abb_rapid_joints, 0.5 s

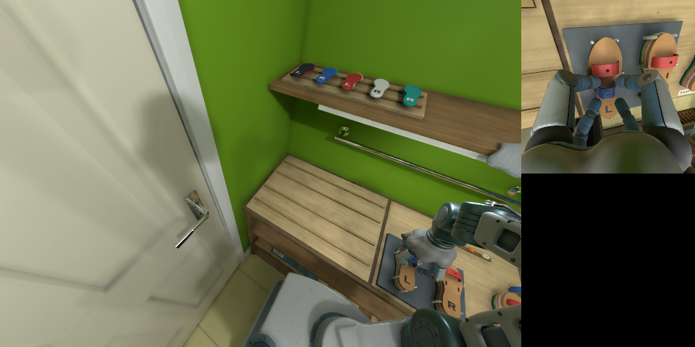R joints 52 -65 0 138 16 42 143, 416 -146 857, 1 -20 -98, -77 -63 12, 42, tips 0 -30 157, 31 0 157, 0 31 157, -31 0 157. Torso joints 529. Base. Camera 4 205 1496, 53 35 -77, 55 -83 0
MoveAbsJ [51.6,-64.6,0.4,138.4,15.8,42.1,142.7], vmax, fine, tool0;
g_MoveTo 42.4;
Set_thumb [0.0,-30.5,156.6];
Set_index [31.0,0.0,156.9];
Set_middle [0.0,30.9,157.2];
Set_ring [-30.9,0.0,157.0];
Set_torso [529.1];
Set_base [0.0,0.0,0.0];

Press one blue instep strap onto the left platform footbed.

MoveAbsJ [54.7,-60.8,-1.4,134.9,8.7,46.9,140.3], vmax, fine, tool0;
g_MoveTo 34.1;
Set_thumb [0.0,-26.3,157.3];
Set_index [27.3,0.0,156.9];
Set_middle [0.0,27.0,157.2];
Set_ring [-27.2,0.0,157.0];
